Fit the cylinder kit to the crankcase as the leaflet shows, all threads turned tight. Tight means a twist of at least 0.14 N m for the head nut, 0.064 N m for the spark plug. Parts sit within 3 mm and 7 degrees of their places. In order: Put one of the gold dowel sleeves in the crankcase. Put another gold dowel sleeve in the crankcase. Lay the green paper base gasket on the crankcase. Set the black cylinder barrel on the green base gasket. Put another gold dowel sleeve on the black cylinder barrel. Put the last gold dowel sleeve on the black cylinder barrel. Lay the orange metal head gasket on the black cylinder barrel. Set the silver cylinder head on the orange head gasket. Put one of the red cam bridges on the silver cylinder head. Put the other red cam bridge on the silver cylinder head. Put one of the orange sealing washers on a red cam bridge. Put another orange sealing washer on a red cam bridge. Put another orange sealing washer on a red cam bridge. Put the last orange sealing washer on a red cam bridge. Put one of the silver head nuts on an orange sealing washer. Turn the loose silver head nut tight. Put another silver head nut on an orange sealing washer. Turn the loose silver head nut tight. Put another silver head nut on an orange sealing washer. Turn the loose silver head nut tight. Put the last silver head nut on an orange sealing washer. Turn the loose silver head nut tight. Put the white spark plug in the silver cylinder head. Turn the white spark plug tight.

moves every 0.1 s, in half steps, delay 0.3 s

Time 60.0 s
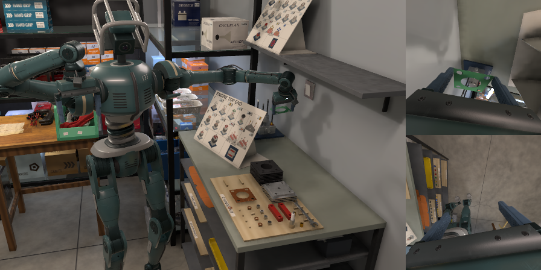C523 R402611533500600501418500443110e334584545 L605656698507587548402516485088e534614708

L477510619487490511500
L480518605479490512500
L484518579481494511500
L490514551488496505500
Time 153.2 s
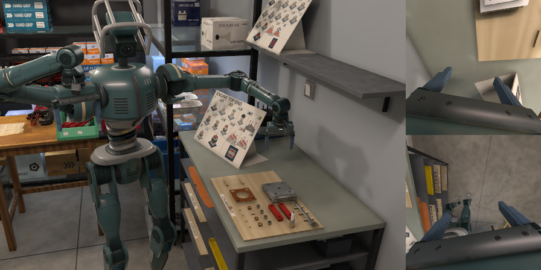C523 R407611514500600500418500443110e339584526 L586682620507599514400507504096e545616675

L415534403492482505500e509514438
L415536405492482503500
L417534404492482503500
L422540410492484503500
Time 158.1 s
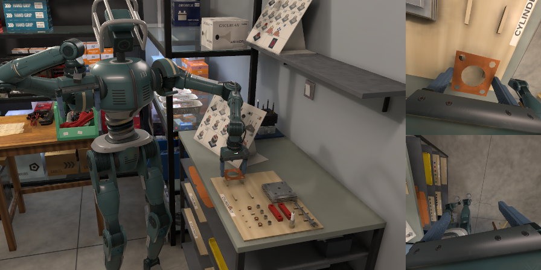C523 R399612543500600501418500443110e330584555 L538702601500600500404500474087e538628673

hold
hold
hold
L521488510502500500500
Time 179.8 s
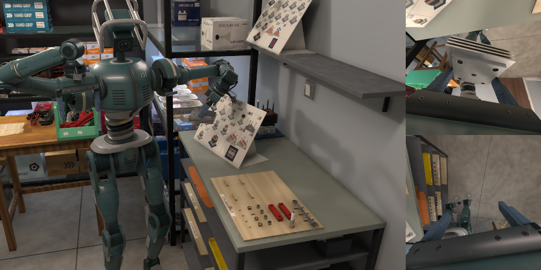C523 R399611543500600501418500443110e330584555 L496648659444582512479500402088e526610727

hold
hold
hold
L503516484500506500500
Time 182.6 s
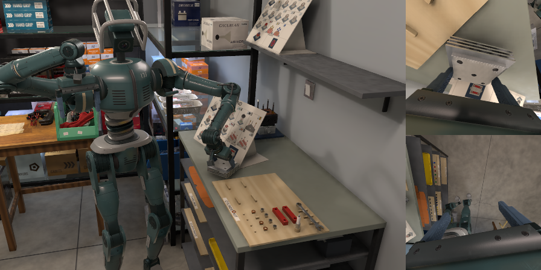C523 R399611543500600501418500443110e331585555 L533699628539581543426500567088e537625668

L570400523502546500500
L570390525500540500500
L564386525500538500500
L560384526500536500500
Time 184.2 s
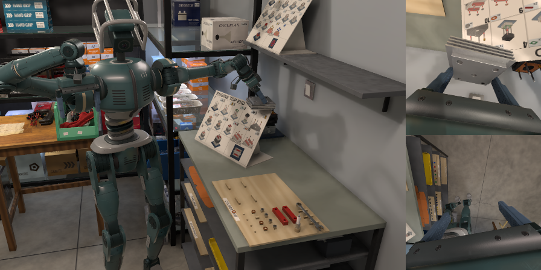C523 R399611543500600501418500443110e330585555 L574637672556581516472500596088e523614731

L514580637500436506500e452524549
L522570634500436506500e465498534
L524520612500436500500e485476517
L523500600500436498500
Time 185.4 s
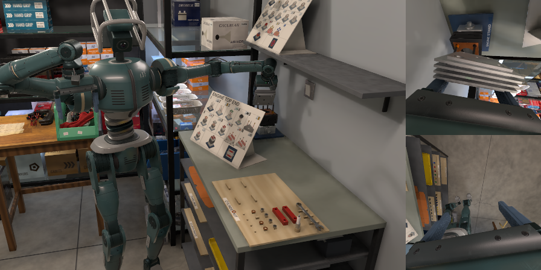C523 R398612542500600501418501443110e330584555 L588648741494583556401501489075e522613732

L494494475500510500500
hold
hold
hold
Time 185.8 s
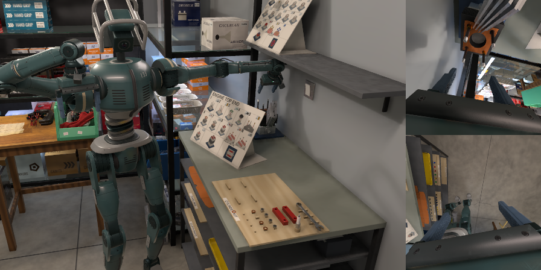C523 R399611543500600500418500443110e330584555 L592649748487582555403500477075e526612727

hold
hold
hold
L488504495504496502522
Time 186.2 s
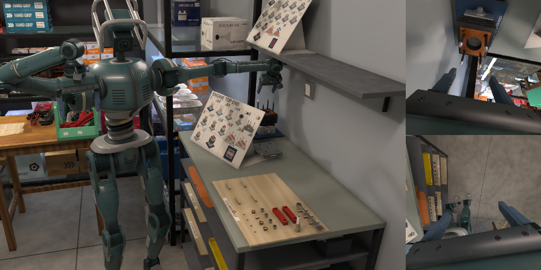C523 R399611543500600500418500443110e330584555 L591649746489582556402500479075e525612729

L479508492508492503500
L471510490512488503500
L467512486514484505500
Re500500500 L469512488512486505500e500488502
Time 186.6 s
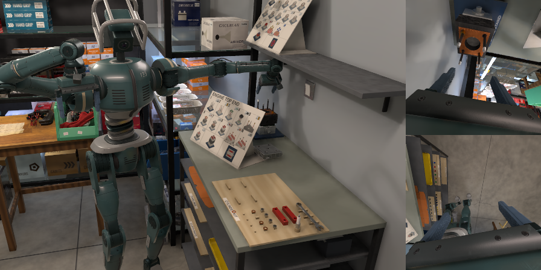C523 R399611543500600500418500443110e330584555 L589649745486581558403500477090e524612729

Re500500500 L477510490508490505500e498480502
L484506495506494502500e500484500
hold
hold
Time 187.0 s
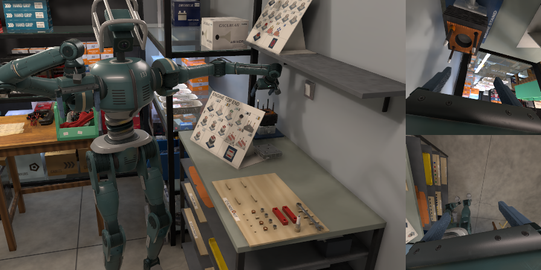C523 R399611543500600500418500443110e330584555 L583651743478575563405500468097e523610730

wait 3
L502502500
L502502502
hold
hold
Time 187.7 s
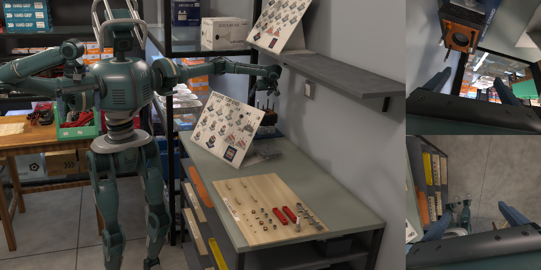C523 R399611543500600500418500443110e330584555 L582652742478574563406500467097e524610730

hold
B501500500
B506498500
B513495500
B522492500
B530489500
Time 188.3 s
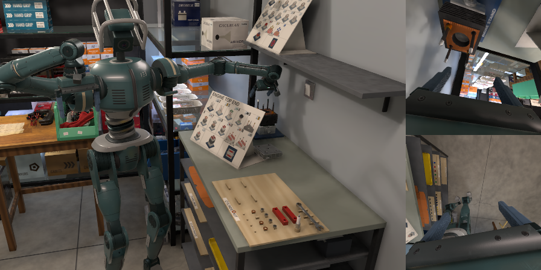C523 R399611543500600500418500443110e331584554 L582652742478574563406500467097e524610729

B537487500
B544484499
B550482499
B554481499
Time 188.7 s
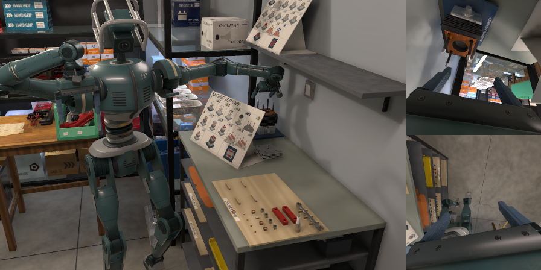C523 R401611534500600500418500443110e333584546 L585652734478574563406500467097e526610721

B558479500
L500500500 B562478500
B565477499
B566476499
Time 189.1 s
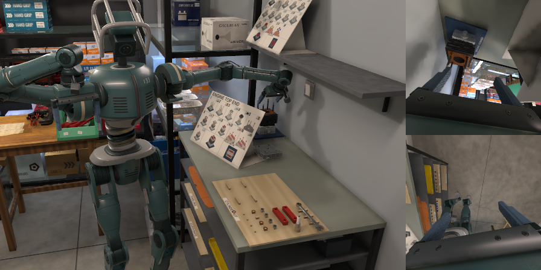C523 R408611510500600500418500443110e340584518 L592652709478574563406500467097e534610693

B567476499
B566476500
B564477499
B562478499
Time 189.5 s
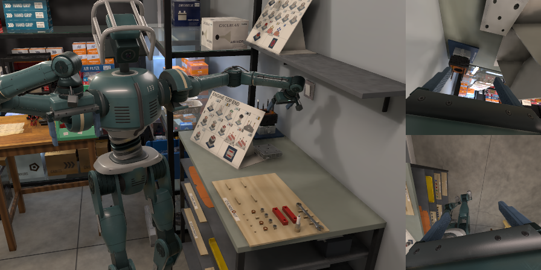C523 R415611481500600500418500443110e348584489 L600652679478574563406500467097e542610663

B559479499
B554481500
B549483500
B543485500
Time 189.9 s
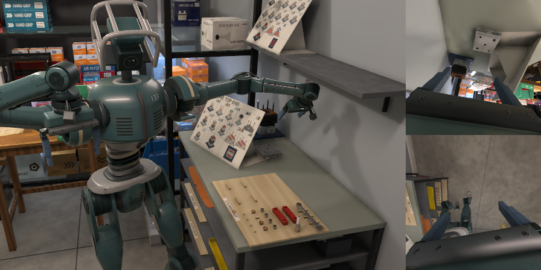C523 R423611452500600501418500443110e355584462 L608652650478574563405500467097e550610635

B536487500
B529489499
B522492499
B514495500
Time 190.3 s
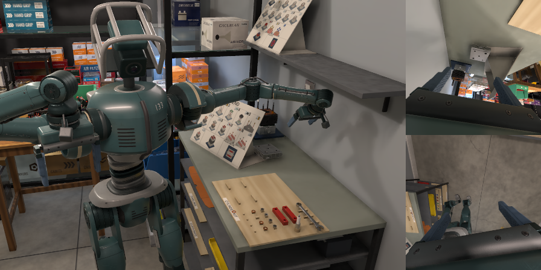C523 R429611431500600501418500443110e361584442 L614652629478574564405500467097e555610616

B506498500
hold
hold
hold
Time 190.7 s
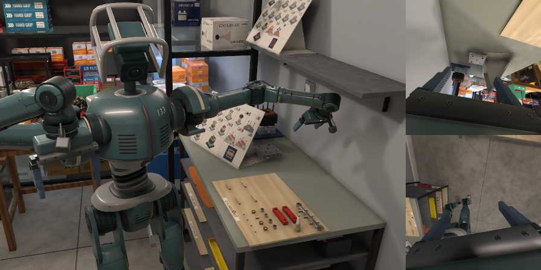C523 R431611422500600501417500444110e362584435 L616652620478574564405500468097e557610609

hold
L499516520498500496500
L495536544495502492500
L489554569493504489500
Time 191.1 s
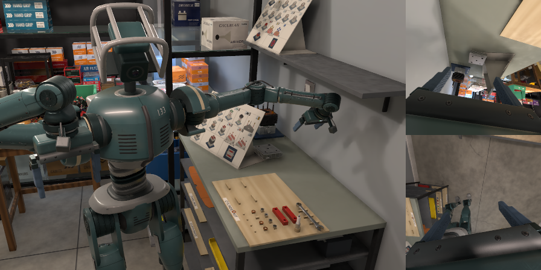C523 R431611423500600500417500444110e362584436 L616652621478574563405500468097e557610609

L482568587493504487500
L473572596494502494500
L463572600500500504500
L455570599503498510500e485508515
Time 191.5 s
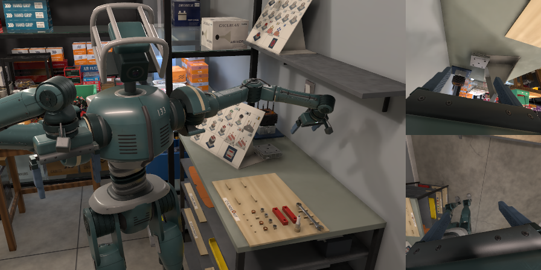C523 R431611423500600500417500444110e362584435 L614661632484577561405504469097e550607616

L451568599503498510500
L445566596504498506500
L439562592506498502500
L442562580504496500500
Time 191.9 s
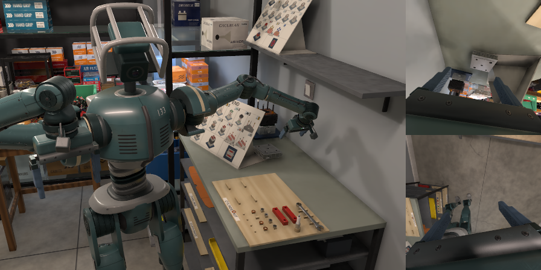C523 R431611423500600501417500444110e362584435 L605677653481577561405501469097e546607620

L449562564504498500500
L465556544
L480542525
L493522510500500498500
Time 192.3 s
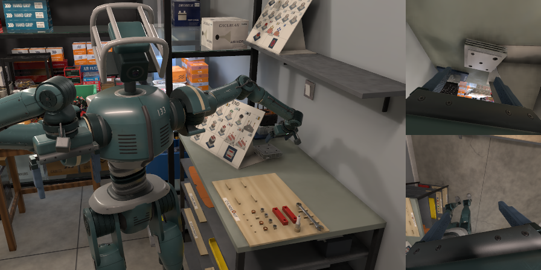C523 R430611423500600501417500444110e362584435 L592691672478575563406500467097e545609622

hold
hold
L500500500
hold
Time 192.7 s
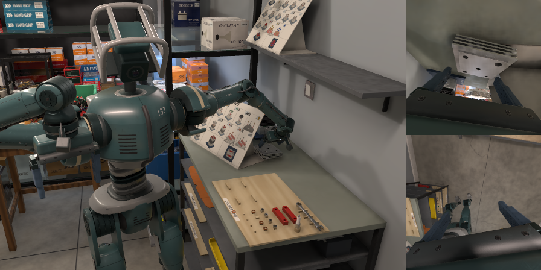C523 R431611423500600501417500444110e362584435 L588698676478574563406500467097e546611621

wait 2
Le493506508
Le485514513
Re502504498 Le481520517
Le483522515
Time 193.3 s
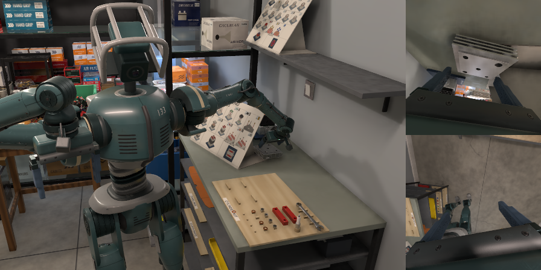C523 R431611423500600500417500444110e362584435 L588698676478574563406500467097e545612621

L498498502e481520515
Le481524515
hold
hold
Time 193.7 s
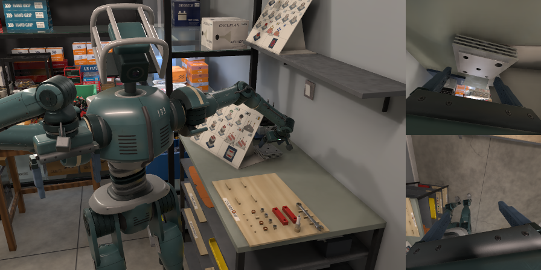C523 R431611423500600500417500444110e362585435 L588698676478574563406500467097e541616624

L500500500
hold
hold
hold
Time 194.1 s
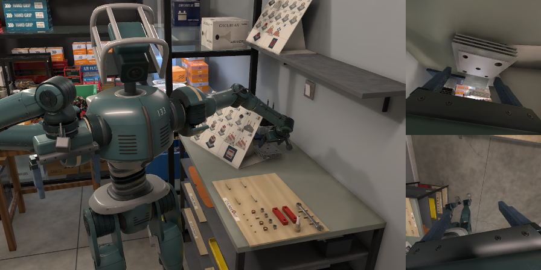C523 R431611423500600500417500444110e363585435 L588698676478574563406500467097e539618626

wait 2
L498502500500498502500
L494504500502496502500
L492506497502496500500
L492506499502494500500
L492506501
L496508500
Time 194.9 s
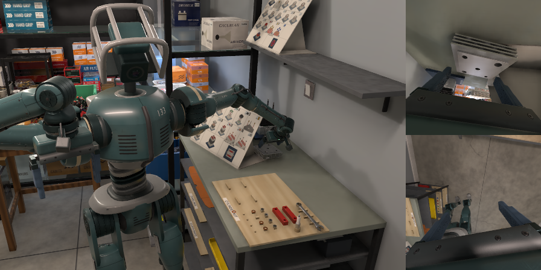C523 R431611423500600500417500444110e363585435 L587699676476573564406500465097e540618625

L498510500
L500510500
L500508500
hold
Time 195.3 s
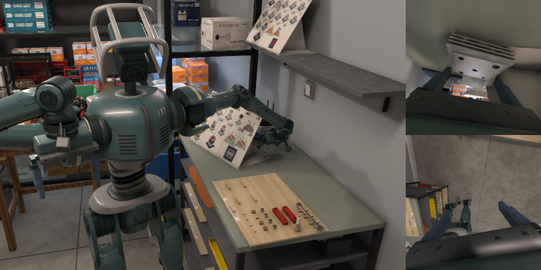C523 R431611423500600500417500444110e363585435 L586701676475573563407500463097e540619625

L500500500
hold
hold
hold
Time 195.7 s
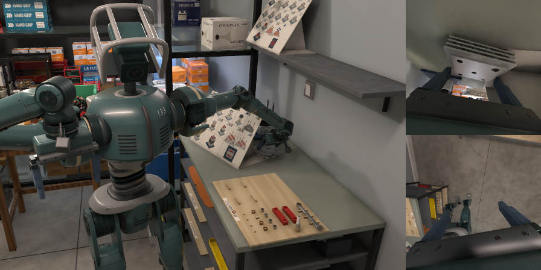C523 R430611423500600500417500444110e363585435 L586702676475573564407500463097e541619624

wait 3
L500506500
L502510500
hold
L502510500500500498479
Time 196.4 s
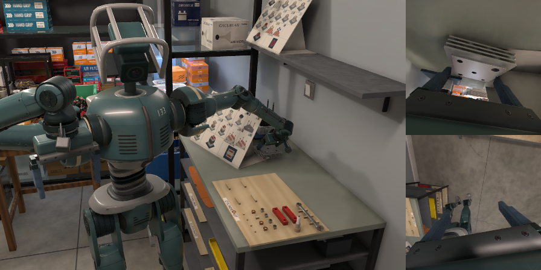C523 R430611423500600501417500444110e363585435 L586702676475573564407500463097e541619624

hold
hold
hold
L502506500
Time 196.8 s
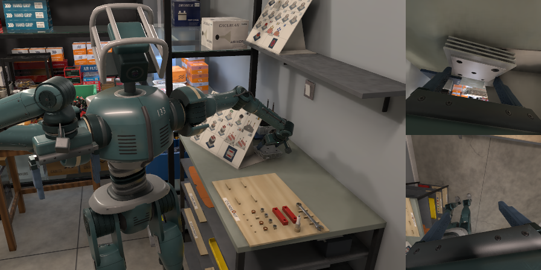C523 R430611423500600501417500444110e363585435 L586702676474572564407499463089e542620624

L504494500
L504480498498500498500
L504466498
L500462498
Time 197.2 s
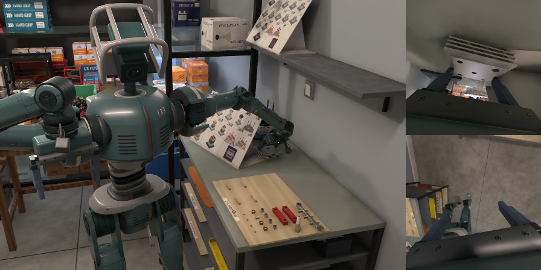C523 R431611423500600500417500444110e363585435 L586702676474573563407499463088e541619624

L500470496
hold
hold
hold
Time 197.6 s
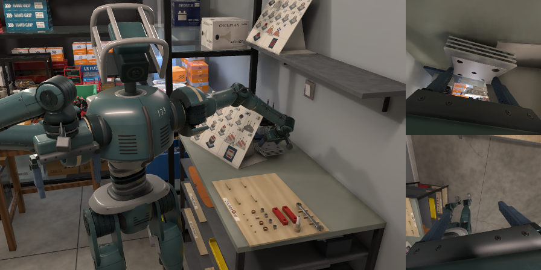C523 R431611423500600500417500444110e363585435 L587696676475573563407500463088e539616626

hold
L514494477
L525494456502498498500
L534492440504500498500
L535490438
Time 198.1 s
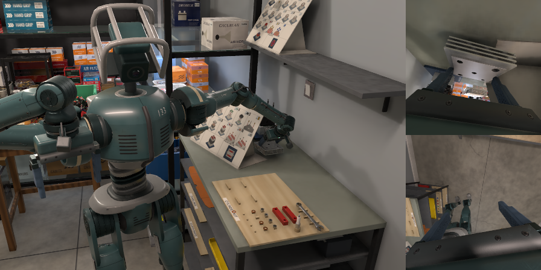C523 R431611423500600500417500444110e363585435 L587695676475573563407500463088e540616625

L535492434
L533494430498502498500
L532496424492504495500
L530498420486508493500e502502498
